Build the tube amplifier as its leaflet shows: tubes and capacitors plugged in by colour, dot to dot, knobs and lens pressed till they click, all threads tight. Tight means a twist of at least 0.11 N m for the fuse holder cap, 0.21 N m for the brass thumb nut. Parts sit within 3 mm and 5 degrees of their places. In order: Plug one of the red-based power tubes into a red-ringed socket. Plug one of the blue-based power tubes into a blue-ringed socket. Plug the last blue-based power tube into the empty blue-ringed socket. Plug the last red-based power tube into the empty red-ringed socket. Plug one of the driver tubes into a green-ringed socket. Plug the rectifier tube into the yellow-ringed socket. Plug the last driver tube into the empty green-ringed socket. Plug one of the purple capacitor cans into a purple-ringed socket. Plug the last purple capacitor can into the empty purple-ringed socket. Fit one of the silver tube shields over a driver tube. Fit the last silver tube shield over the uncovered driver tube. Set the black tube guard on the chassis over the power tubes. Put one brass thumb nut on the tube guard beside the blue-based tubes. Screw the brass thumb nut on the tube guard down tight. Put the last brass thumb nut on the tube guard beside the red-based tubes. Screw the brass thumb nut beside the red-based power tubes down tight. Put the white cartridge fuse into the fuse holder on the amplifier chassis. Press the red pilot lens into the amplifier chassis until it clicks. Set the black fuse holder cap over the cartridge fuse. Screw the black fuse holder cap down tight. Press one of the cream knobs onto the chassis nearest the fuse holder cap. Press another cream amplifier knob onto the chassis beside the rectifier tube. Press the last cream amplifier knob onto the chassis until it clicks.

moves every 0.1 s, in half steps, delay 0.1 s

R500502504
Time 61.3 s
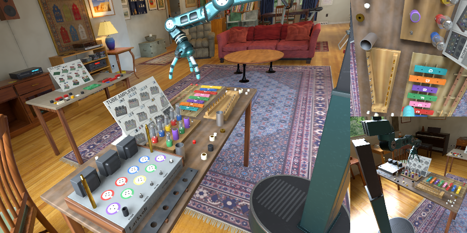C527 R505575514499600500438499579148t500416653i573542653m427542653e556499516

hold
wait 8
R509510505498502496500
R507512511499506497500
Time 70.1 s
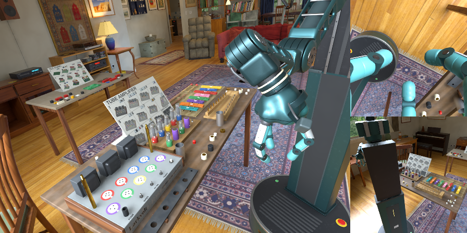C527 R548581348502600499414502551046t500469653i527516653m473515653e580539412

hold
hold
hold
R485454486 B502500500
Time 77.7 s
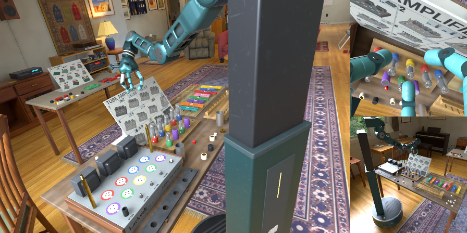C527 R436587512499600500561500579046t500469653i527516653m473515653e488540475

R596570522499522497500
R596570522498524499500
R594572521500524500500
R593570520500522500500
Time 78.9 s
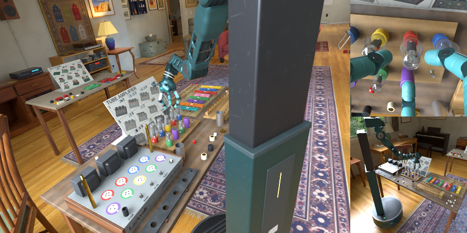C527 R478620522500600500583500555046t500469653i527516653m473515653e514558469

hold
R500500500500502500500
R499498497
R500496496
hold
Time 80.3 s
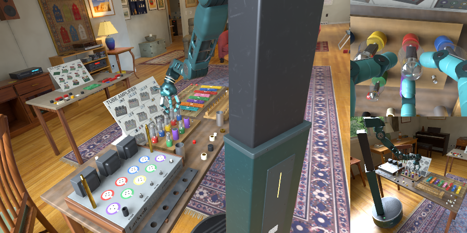C527 R479626522500600499584500554031t500476653i521512653m479512653e514558470

Rt500505500i499500500m501500500
Rt500505500
Rt500505500i500500499m500500499
Rt500504498i492496497m508496497
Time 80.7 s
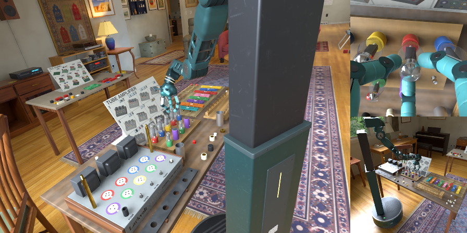C527 R479627522500600500584500554025t500482653i519511653m481511653e514558470

R500498500t500511494i481489490m519489490
R500482500t500519489i471484482m529484482
R500460500t500521487i469483479m530483479
R501436494m530483480
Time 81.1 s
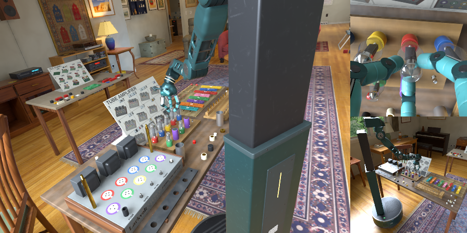C527 R479625522500600500584500554021t500484652i518510653m482510652e514558469

R504418486502502501500
R506414471508508507500t500519489
R509418454513516513500m530484480
R511426434515520518500
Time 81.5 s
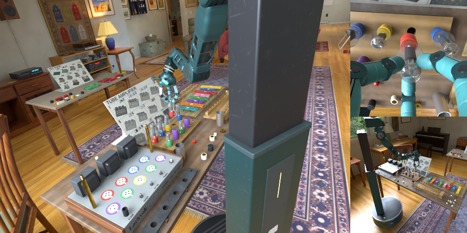C527 R479609519498600503585500552020t500485651i518510652m483510652e516562464

R514434410514520523500
R514450392510516522500
R509468380503510518500
R499486376497502510500
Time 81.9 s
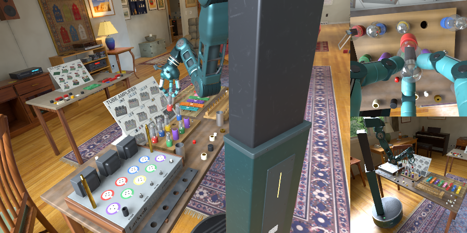C527 R481595501484598515591509541020t500485651i518510652m483510652e523571444

R492500377492496502500i469484480m530484480
R484508379490490494500i469484480m530484480
R475512378488484486500i469484480m530484480
R467514380486482480500i469484480m530484480
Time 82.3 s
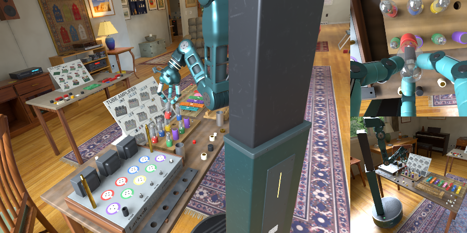C527 R480594474482598511590512542020t500485651i518510652m483510652e529575424

R459514385487480476500i469484479m530484479
R451514387490484478500i469484479m531484479
R443514389492490486500i469484480m531485480
R436516392494494494500i469484480m531485480
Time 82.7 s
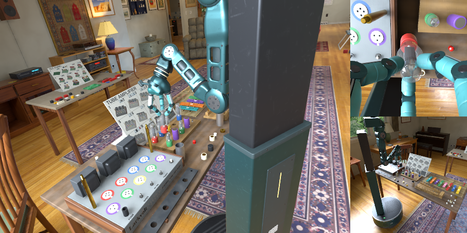C527 R472597449497600502585501553020t500485651i518510652m483510652e531575421

R429514397498498499500i469484480m531485480
R424514401i469484479m531485479
R416516406i469484479m531485479
R411520412i469485479m531485479
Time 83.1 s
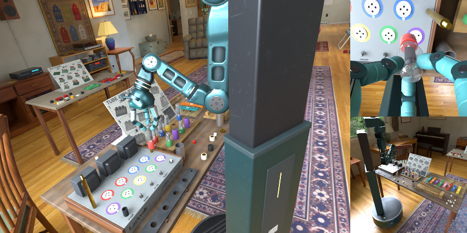C527 R458600426501600501584499555020t500485651i518510652m483510652e527575421

R405522418i469485480m531485480
R410524425i469485480m531485480
R419528437t500519490i469485479m531485480
R434530454i469485479m531485480
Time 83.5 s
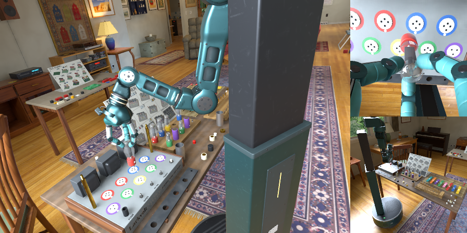C527 R439604409501600501584499555020t500485651i518510652m483510652e513573420

R456530472i468485479m531485480
R476526486i468485479m531486479
R489514496i468485479m531486479
Ri468485479m531486479
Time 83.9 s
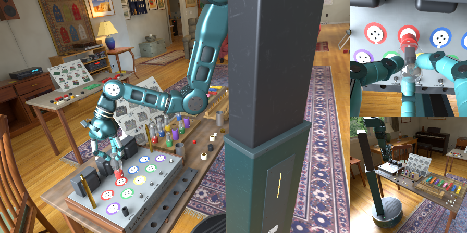C527 R429611401501600500584499555020t500485651i518510652m483510652e506571418

Ri468485479m531486480
Ri468485479m531486480
Ri468485479m531486480
R500502500500500496500i468485479m531486479
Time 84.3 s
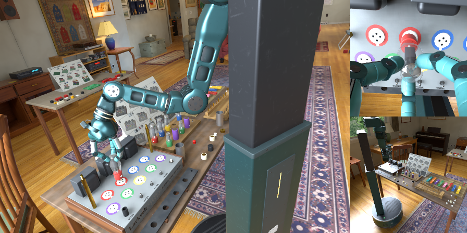C527 R428611401500600500584500555020t500485651i518510652m483510652e506571418

R500504500501500494500i468486479m531486479
R498508499i468486479m531486480
R498510499501500498500i468486479m531486480
R500510500i468486479m532486480
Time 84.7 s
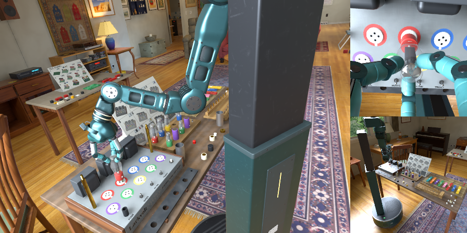C527 R428613401503600501584497555020t500485651i518510652m483510652e505571418

R500510500i468486479m532486480
R502512501i468486479m532486480
R500512500i468486479m532486480
R500512500i468486479m532486480
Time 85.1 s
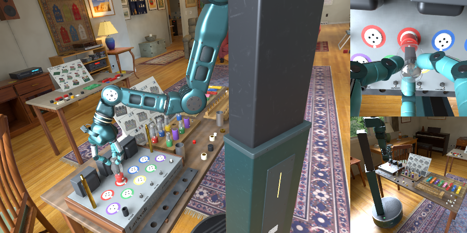C527 R428615401503600501584497555020t500485651i518510652m483510652e505571418

R500510500i468486479m532486480
R503512499i468486480m532487480
R503516499i468486480m531487480
R502520501t500518490i468486480m531487480
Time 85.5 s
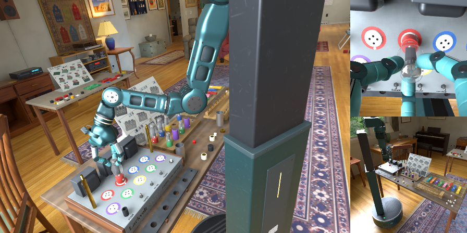C527 R428616401503600501584497555020t500485651i518510652m483510652e505571418

R502524501i468486480m531487480
R502528501i468486480m531487481
R502532501t500520489
R496502500500500500500
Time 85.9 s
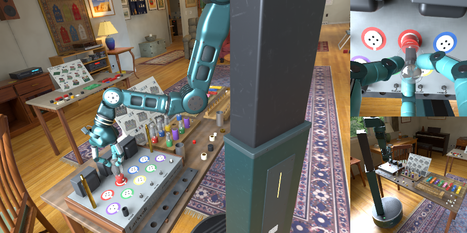C527 R428617401502600501584498555020t500485651i518510652m483510652e505571418

hold
hold
hold
hold
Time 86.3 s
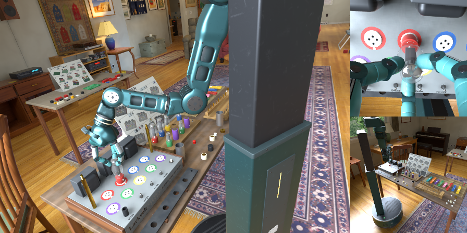C527 R428616401502600501584498555020t500486651i518510652m482510652e506571418

hold
Rt500513493i480488489m520488489
R494502499t500503499i495497498m505497498
R494500499500500500500t500499500i501500500m499500500
R496496500t500498500
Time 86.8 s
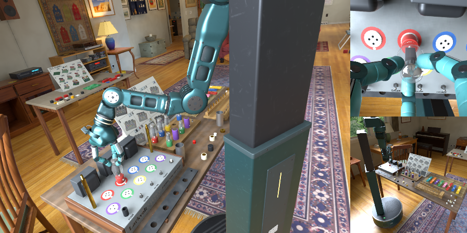C527 R428616401502600501584498555021t500485651i518510652m482510652e506571418

R496482500498500503500t500498500i501501500m499500500
R499466506498502508500t500497500i501501500m499500500
R500460535499508506500t500492500i505503499m496503499
R501466568499516502500t500488501i507504500m492505499
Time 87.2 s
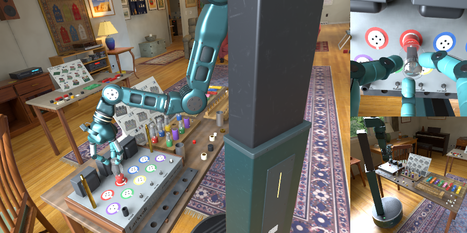C527 R427612401500600500584500554027t500483651i520512653m479512653e506571418

R505484596500524500500t500489501m494503500
R508500615501532498500
R513510622501538498500
R519512621500542500500t500499500
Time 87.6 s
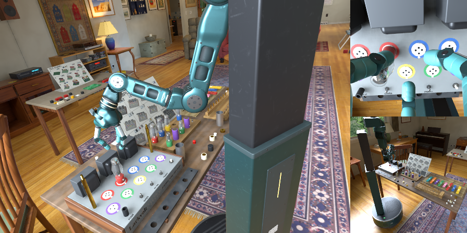C527 R428608421499600500592501539044t500470652i526515653m473516653e508572423

R527514619500544500500
R532514617503546499500
R538514616503548499500
R543514614503548499500
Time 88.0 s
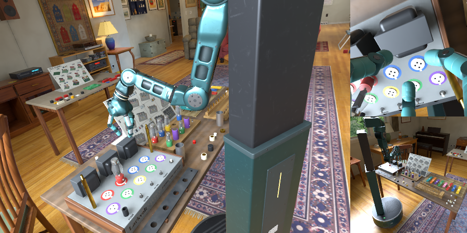C527 R434611447499600500600501507045t500469652i527515653m473516653e512573427

R550514611503548499500
R556516608501546498500
R563516605500542500500
R566514600503536499500
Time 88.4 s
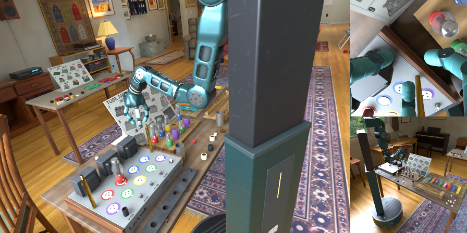C527 R444614471499600500596501472045t500469652i527515653m473516653e515573431

R563514586503530499500
R555516572503522499500
R539518551503514499500
R527516533501508498500
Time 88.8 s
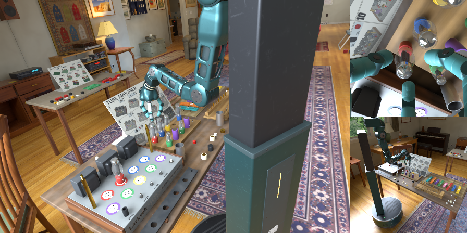C527 R458618490499600500587501451045t500469652i527515653m473516653e518573434

R514510515501504498500
hold
hold
hold
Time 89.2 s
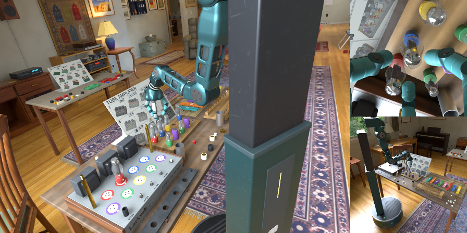C527 R461620495500600501585501447045t500469652i527515653m473516653e518573435

R500516500t500502500i497498500m503498500
R500532500t500505500i495497500m505497500
R501534498
R500526500t500505500i495497500m505497500
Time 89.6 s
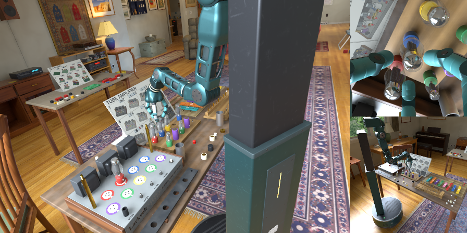C527 R461623495500600501585501447041t500471652i525514653m475514653e519573435

R500516500t500505500i495497500m505497500
R500508500t500505500i495497500m505497500
Rt500505500i495497500m505497500
Rt500505500i497498499m505497499
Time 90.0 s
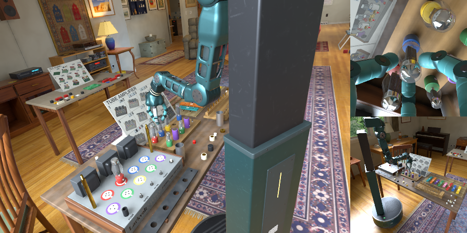C527 R461627495500600501585501447028t500478652i519511653m481511653e519573434

Rt500505500i499500499m500500499
Rt500504499i493496497m507496497
Rt500512494i481489490m518490490
R500498500t500519489i471484482m528484482
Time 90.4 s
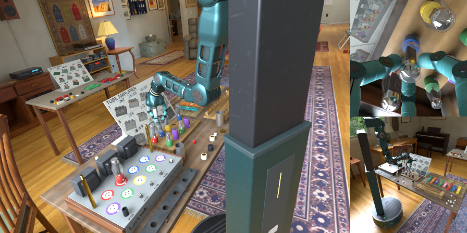C527 R461627495500600501585501447024t500481653i519511653m481511653e519573434

R500482500t500522487i470483479m530483479
R500460500500498500500m530483480
R498434499500488500500
R495414497500476500500t500520488
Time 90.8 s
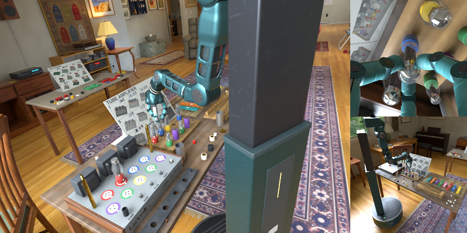C527 R461623494500600501585501448021t500483652i517510652m483510652e519573434

R487398490500464500500
R480388479498456499500
R466390463498448499500
R454402445498442499500
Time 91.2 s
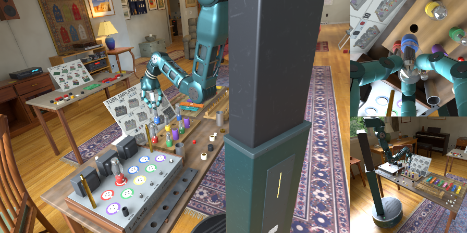C527 R459602492499600501595501470021t500483651i517510652m483510652e515571439

R446430423498438499500
R445456404498434499500
R451486391498432499500
R462510384497432501500
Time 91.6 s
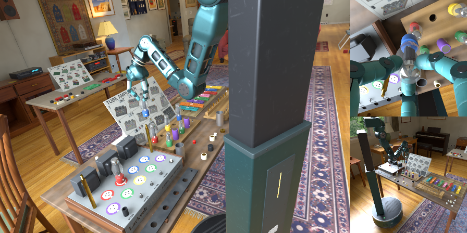C527 R448587477499600501599500515021t500483651i517510652m483510652e506568443

R477528382497434501500
R491538383497438501500
R504552388497442501500t500520489i470484480m530484480
R513562396498448499500
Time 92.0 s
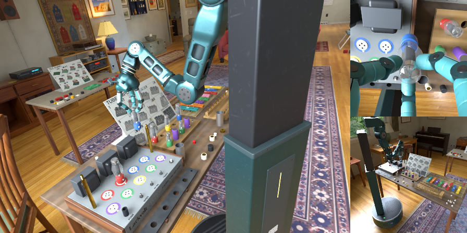C527 R443591452499600501581500559021t500483651i517510652m483510652e506570435

R516570419498460499500i470484480m530484480
R513570443497470501500i470484480m530484480
R510560468497478501500i470484480m530484480
R505544487499486502500i470484480m530484480
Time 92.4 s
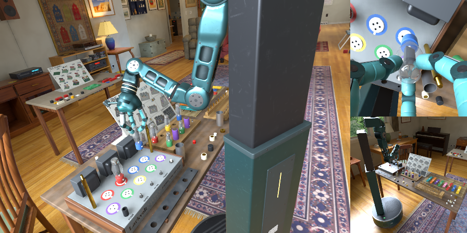C527 R446606434500600500558500581021t500483651i517510652m483510652e513573427

R502524497i470485480m530484480
Ri470485480m530484480
R500500500500500500500i470485480m530484480
Ri470485480m530484480
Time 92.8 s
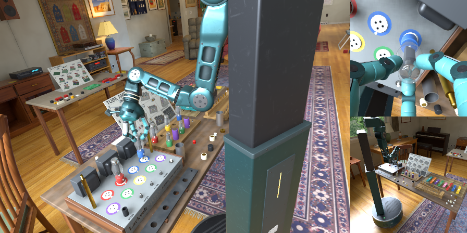C527 R446612432499600500553501585021t500483651i517510652m483510652e516574426

R499498502i470485480m530485480
R501498503i470485480m530485480
R503498502499500497500i470485480m530485480
R505500503i470485480m530485480
R503500502499500497500i470485480m530485480
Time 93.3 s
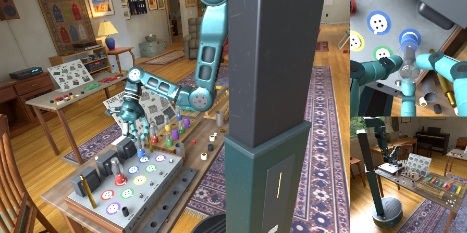C527 R447612432500600499553500585021t500483651i517510652m483510652e515573426

Ri470485480m530485480
Ri470485480m530485480
Ri470485480m530485480
Ri470485480m530485480
Ri470485480m530485480
R502502501i470485480m530485480
R502504501i470485480m530485480
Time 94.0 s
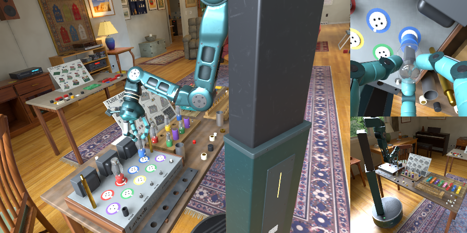C527 R447612433501600499553500585021t500483651i517510652m483510652e515573426

R502508501i469485480m530485480
R502510501i469485480m530485480
R500510500i469486480m530485480
R500510500i469486480m531485480
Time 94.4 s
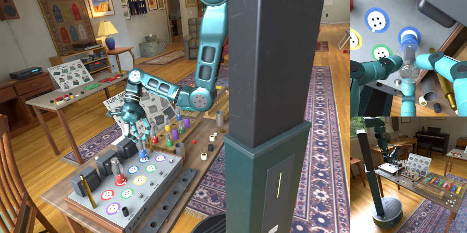C527 R447614433501600499553500585021t500483651i517510652m483510652e516573426

R500510500i469486480m531485480
R500510500i469486480m531485480
R500512500i469486480m531485480
R500512500i469486480m531485480
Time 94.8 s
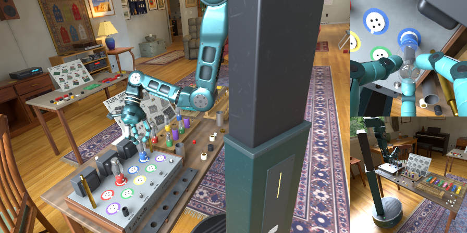C527 R447616433501600499553500585021t500483651i517510652m483510652e516574426

R500510500i469486480m531485480
R500514500i469486480m530486480
R502518501i469486480m530486480
R502522501i469486480m530486481
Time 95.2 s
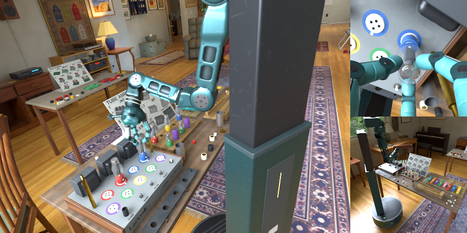C527 R447617433500600499553500585021t500483651i517510652m483510652e516574426

R503526499
R497502501500500500500
R499500502
hold
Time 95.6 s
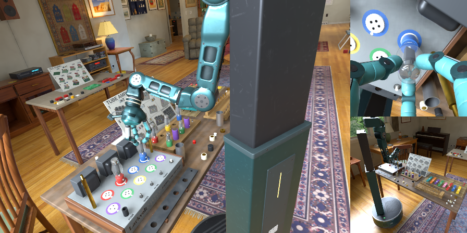C527 R447617433500600499553501585021t500483651i517510652m483510652e517574426

hold
R500504500500500500500
hold
Ri472484481m528484482
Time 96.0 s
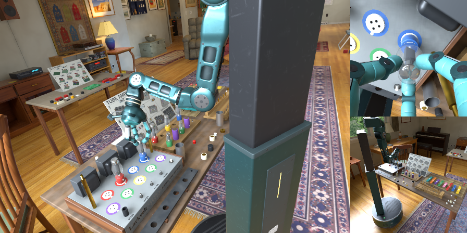C527 R447617433500600499553501585021t500483651i517510652m483510652e517574426

R502502501t500510496i486492493m514492493
Rt500499500i500500501m501500500
R502500501i501500500m499500500
R502498501t500499500i501501500m499501500
R500488500t500499499i501501499m499501499
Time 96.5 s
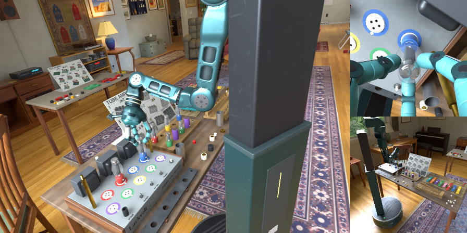C527 R447617433500600499553501585025t500480652i518511653m481511652e517574426

R500472500502500501500t500497499i502501499m498501499
R503450507501502503500t500490500i508505499m493504500
R507432516501506503500t500490501m493504501
R514428539501512503500
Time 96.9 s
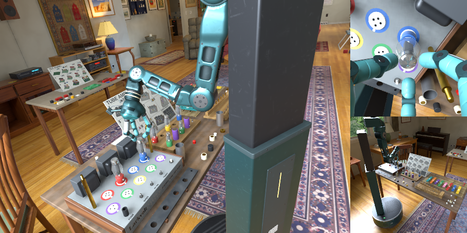C527 R448609434499600499554501584035t500474651i523513652m478513652e516574426

R526436569500518504500i503501501
R535456593499524509500
R541478604500526512500
R545496608503528511500
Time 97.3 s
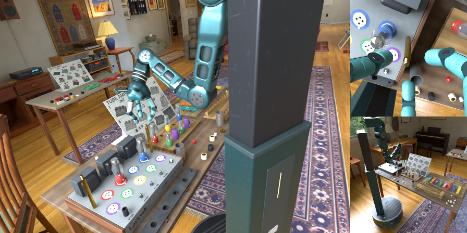C527 R453597449493600500566505575045t500469652i527516653m474515653e516573430

R544508610504528505500
R542516609503524499500
R540522608502522497500
R539524610501520494500
